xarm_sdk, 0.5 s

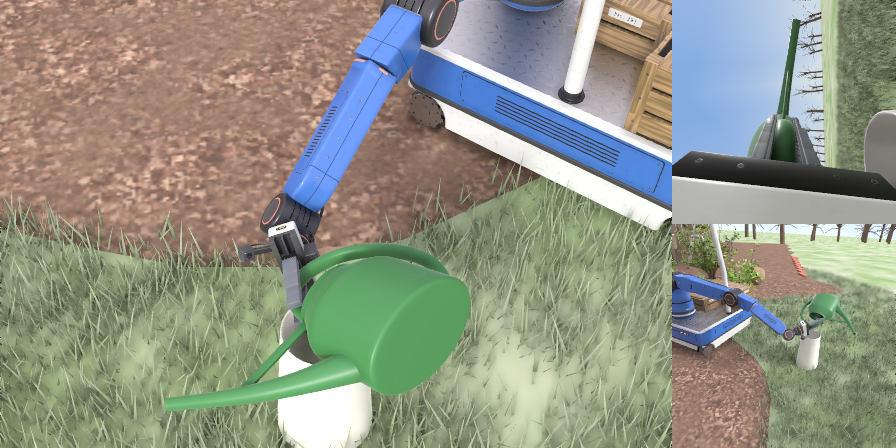R 41 1137 431, -65 70 30, -39 3 -92, 26. Camera -524 1774 1618, 40 -52 -76, -80 -61 0
arm.set_servo_cartesian([41.0, 1137.4, 430.7, -71.7, 14.7, 47.5])
arm.set_gripper_position(172)

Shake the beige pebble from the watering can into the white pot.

arm.set_servo_cartesian([32.6, 1138.0, 460.6, -62.2, 20.7, 50.4])
arm.set_gripper_position(0)
